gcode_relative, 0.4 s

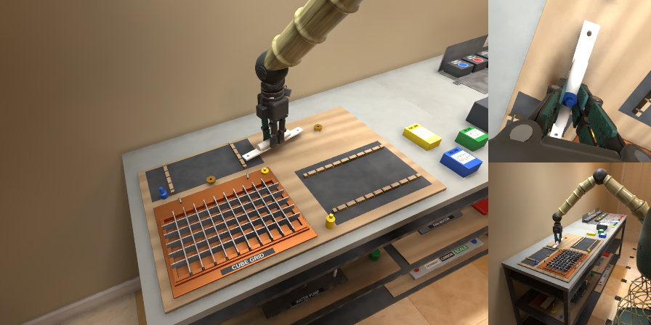R 830 -318 918, 0 0 -100, -98 18 0, 21. Base. Camera 340 217 1490, 57 -47 -68, -69 -71 -9

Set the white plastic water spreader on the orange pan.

G91 G1 X-0.9 Y85.5 Z18.6 A0.2 B-0.1 C-4.2 S0.0
